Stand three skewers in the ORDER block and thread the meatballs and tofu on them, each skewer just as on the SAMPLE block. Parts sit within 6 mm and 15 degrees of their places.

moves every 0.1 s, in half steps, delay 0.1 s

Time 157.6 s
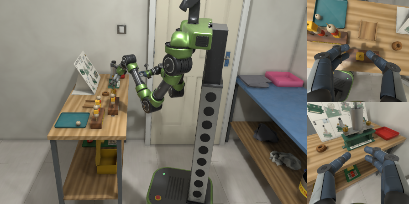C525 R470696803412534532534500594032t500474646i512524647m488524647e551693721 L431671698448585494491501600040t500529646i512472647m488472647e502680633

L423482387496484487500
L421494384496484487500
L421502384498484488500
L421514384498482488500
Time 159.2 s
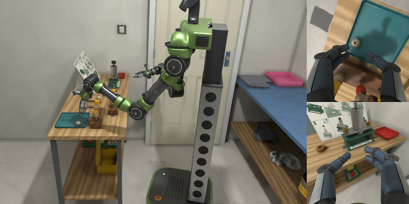C525 R470695803412534532534500594032t500474646i512524647m488524647e551693721 L388706638475594478462512592040t500529646i512472647m488472647e486680608

L487530478
L494514489500498500500
hold
hold
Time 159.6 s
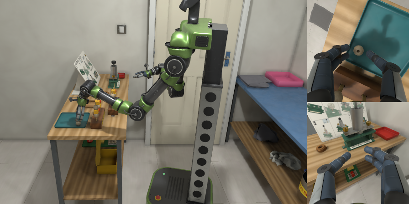C525 R470695803412534532534500594032t500474646i512524647m488524647e551693721 L386711635476594477461512591040t500529646i512472647m488472647e486680607

hold
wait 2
L502508498
L504518501500502500500
L504530501
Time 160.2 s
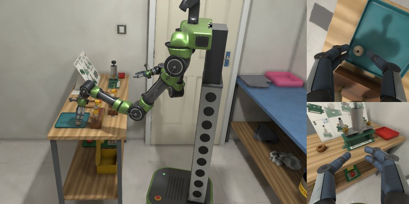C525 R470695803412534532534500594032t500474646i512524647m488524647e551693721 L386712635476594477461512591040t500529646i512472647m488472647e486680607

L504534501
L502534498
L502528498
L503518496
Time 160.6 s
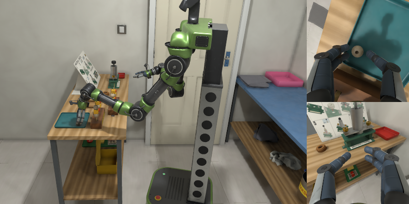C525 R470695803412534532534500594032t500474646i512524647m488524647e551693721 L386717635476594477461512591040t500529646i512472647m488472647e487681607

hold
L500502498
hold
hold
hold
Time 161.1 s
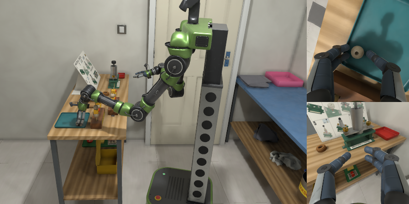C525 R470695803412534532534500594032t500474646i512524647m488524647e551693721 L386719635476594477461512591040t500529646i512472647m488472647e487681607

Lt500495500i500506500m500506500
hold
Lt500495500i500506500
Lt500495500i500506500m500506500
Lt500495500i500506500m500506500
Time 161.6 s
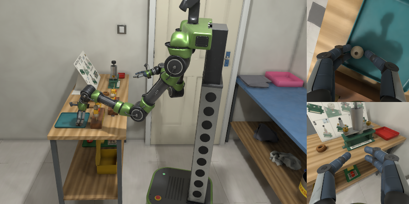C525 R470695803412534532534500594032t500474646i512524647m488524647e551693721 L386719635476594477461512591029t500524645i512477647m488477647e487681607

Lt500495500i500506500m500506500
Lt500500499i500503500m500501500
Lt500497499i500502499m500503499
hold
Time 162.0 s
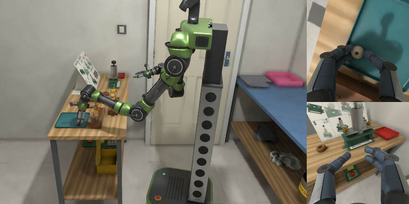C525 R470695803412534532534500594032t500474646i512524647m488524647e551693721 L386719635476594477461512591025t500522646i512481647m488480647e487681607

Lt500495499i500502499m500503499
Lm500503499
hold
hold
